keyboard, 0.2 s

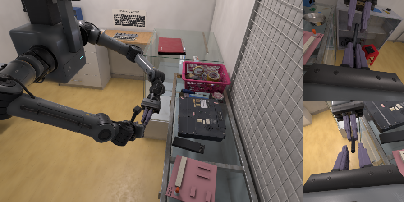R -40 614 622, 27 57 77, 95 0 -33, 26. L -20 643 683, -31 29 -91, -95 0 32, 8. Base. Camera 1758, 1 60 80, 100 -2 0

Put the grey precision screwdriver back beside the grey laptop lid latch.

R> a9 r18 s24 z40 L> d7 f3 w9 i1 x8
